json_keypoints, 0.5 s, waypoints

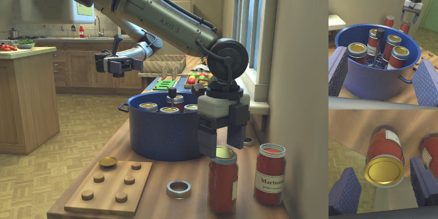R 509 -615 142, 0 0 -100, 82 58 0, 66. L 262 -103 229, 68 -73 0, -73 -68 0, 86. Base. Camera 401 -1168 378, -1 96 -28, 100 1 0
{"right": {"points": [508.8, -614.7, 261.9, 474.0, -640.0, 141.9, 544.1, -590.4, 141.9]}, "left": {"points": [180.4, -15.3, 229.3, 223.4, -139.2, 229.2, 300.9, -67.1, 228.8]}, "base": [0.0, 0.0, 0.000]}

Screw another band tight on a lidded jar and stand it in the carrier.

{"right": {"points": [508.3, -614.7, 256.9, 482.1, -634.2, 136.8, 535.9, -596.2, 137.0]}, "left": {"points": [180.1, -15.4, 229.4, 223.1, -139.3, 229.4, 300.6, -67.3, 228.9]}, "base": [0.0, 0.1, 0.000]}
